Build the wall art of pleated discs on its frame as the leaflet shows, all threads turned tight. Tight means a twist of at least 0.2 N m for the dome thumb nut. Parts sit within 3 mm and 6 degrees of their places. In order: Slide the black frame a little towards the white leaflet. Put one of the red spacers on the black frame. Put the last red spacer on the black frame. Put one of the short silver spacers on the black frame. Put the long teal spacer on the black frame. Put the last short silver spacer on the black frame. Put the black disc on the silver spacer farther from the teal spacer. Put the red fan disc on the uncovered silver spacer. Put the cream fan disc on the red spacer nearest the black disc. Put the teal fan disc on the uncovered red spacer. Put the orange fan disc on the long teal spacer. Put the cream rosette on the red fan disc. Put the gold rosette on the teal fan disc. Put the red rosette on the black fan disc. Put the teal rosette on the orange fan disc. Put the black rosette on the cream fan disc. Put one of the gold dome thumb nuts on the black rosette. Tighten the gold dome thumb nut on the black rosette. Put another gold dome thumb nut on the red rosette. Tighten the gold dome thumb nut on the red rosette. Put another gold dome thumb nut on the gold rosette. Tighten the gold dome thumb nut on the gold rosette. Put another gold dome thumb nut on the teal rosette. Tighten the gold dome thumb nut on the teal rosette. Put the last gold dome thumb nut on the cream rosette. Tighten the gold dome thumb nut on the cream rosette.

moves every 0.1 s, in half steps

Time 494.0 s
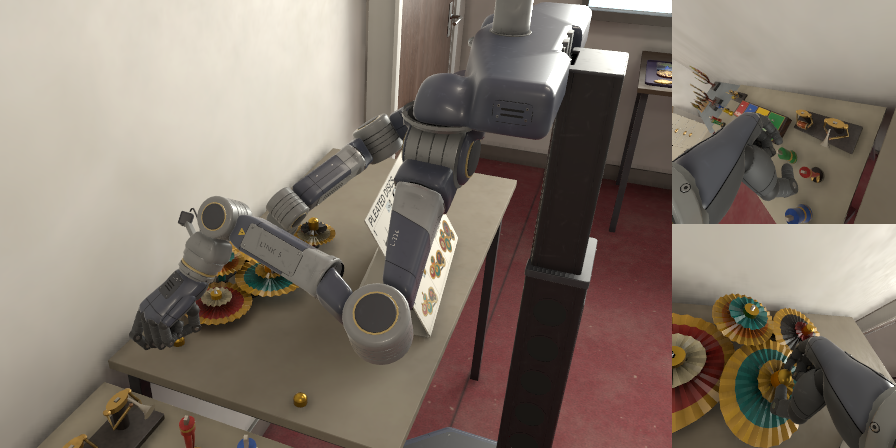C530 R462722578501600500467501594012t517527606i518564607m507543573r490540565l479539558e525656607 L430687468501600500584499555019t516477607i517429608m506457574r490460566l479461559e513651435

Rt501516493i503484491m500500497r500500497l501500497
R503498501501502502500t502518493i504482491m500500497r500500497
R503498501501504502500m500500497r500500497l500500498
Rm500500497r500500497l500500498
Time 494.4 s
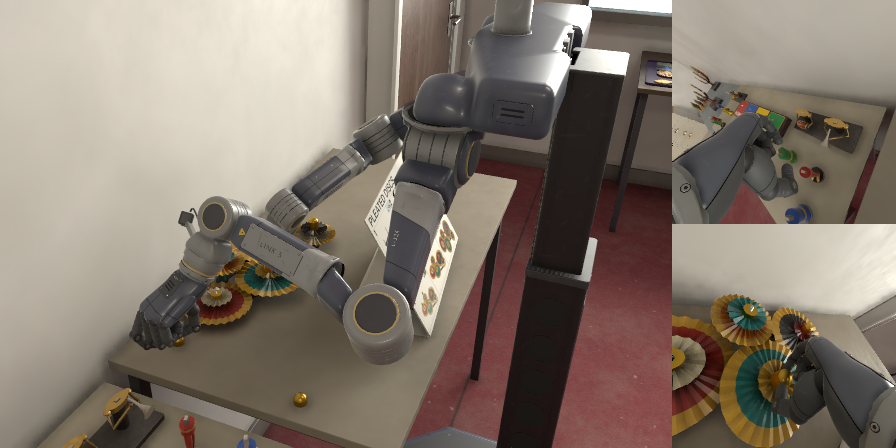C530 R462722578500600500470500595011t517528606i517565608m507543569r490540561l479539555e524655606 L430687468501600500584499555019t516477607i517429608m506457574r490460566l479461559e513651435

R504498502500508500500m500500497r500500497l500500498
R503500501500536500500
R503500501500568500500t503518491m500500497r500501498l500501498
R503500501500580500500
